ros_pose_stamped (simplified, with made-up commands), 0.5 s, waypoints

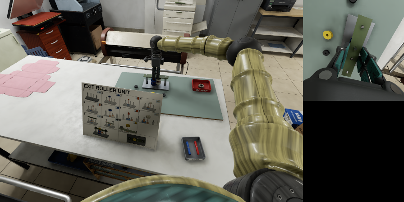R 898 -417 111, 0 0 -100, 85 -53 0, 32. Base. Head -24 46. Camera 124 -34 726, 64 -28 -72, -41 -91 0
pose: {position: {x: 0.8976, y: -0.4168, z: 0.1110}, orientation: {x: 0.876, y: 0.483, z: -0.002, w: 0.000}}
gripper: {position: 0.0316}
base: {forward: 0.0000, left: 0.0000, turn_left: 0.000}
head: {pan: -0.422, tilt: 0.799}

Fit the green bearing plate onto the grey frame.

pose: {position: {x: 0.8976, y: -0.4173, z: 0.1053}, orientation: {x: 0.876, y: 0.483, z: -0.002, w: 0.000}}
gripper: {position: 0.0000}
head: {pan: -0.420, tilt: 0.798}
